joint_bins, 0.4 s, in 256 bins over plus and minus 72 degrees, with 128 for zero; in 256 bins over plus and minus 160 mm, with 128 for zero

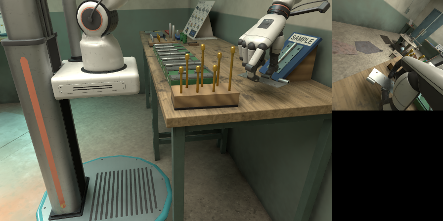R joints 15 38 81 -56 105 111, 575 -237 875, 4 0 -100, -88 -46 -3, 27, tips 24 33 157, 23 101 158, 9 62 91, -14 59 81, -31 59 74. Torso joints 471. Base. Camera 165 -906 1118, 13 89 -43, 99 -16 -2

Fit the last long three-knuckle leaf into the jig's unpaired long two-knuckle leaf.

122 106 149 120 98 100 25 128 128 128 128 128 128 128 129 127 128 129 128 128 128 128 128 128 128 128
